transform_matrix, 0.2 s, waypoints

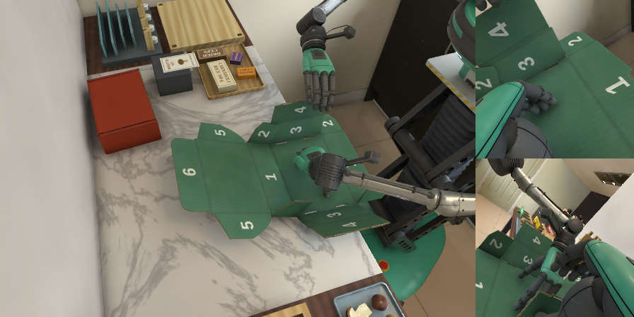R 388 -101 149, 14 50 -86, 20 83 52, 58, tips 15 10 124, 20 83 126, 4 83 125, -12 83 122, -27 86 109. L 433 26 17, -19 -3 -98, 7 100 -4, 91, tips 17 8 124, 21 -98 126, 5 -98 125, -12 -99 122, -28 -98 106. Base. Camera 795 482 779, -18 -59 -79, -96 29 0
right matrix: -0.969 0.203 0.138 0.388 0.245 0.832 0.498 -0.101 -0.013 0.517 -0.856 0.149; gripper: 0.058; thumb: 0.015 0.010 0.124; index: 0.020 0.083 0.126; middle: 0.004 0.083 0.125; ring: -0.012 0.083 0.122; little: -0.027 0.086 0.109
left matrix: -0.979 0.070 -0.192 0.433 0.076 0.997 -0.026 0.026 0.190 -0.040 -0.981 0.017; gripper: 0.091; thumb: 0.017 0.008 0.124; index: 0.021 -0.098 0.126; middle: 0.005 -0.098 0.125; ring: -0.012 -0.099 0.122; little: -0.028 -0.098 0.106
base: 0.000 0.000 0.000

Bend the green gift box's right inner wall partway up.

right matrix: -0.974 0.193 0.116 0.391 0.224 0.858 0.462 -0.075 -0.010 0.476 -0.879 0.150; gripper: 0.055; thumb: 0.015 0.013 0.124; index: 0.021 0.083 0.125
left matrix: -0.976 0.069 -0.205 0.431 0.077 0.996 -0.033 0.030 0.202 -0.048 -0.978 0.004; gripper: 0.087; thumb: 0.015 0.004 0.125; index: 0.021 -0.097 0.126; middle: 0.004 -0.098 0.126; ring: -0.012 -0.098 0.122; little: -0.028 -0.099 0.105
